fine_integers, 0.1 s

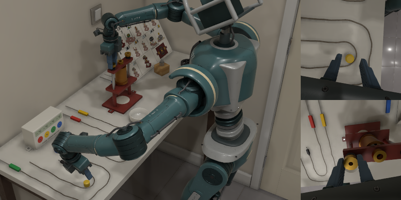R 543 2 1095, 0 0 -100, 11 -99 0, 27. L 344 470 914, -6 -33 -94, -99 17 0, 40. Base. Camera -448 1280 2021, 43 -70 -57, -85 -52 0
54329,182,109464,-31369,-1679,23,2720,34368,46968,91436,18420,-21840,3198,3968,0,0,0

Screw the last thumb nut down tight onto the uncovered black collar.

54428,220,109480,-30823,6046,22,1720,34388,46983,91415,18420,-21836,3196,3968,-1,-5,-1
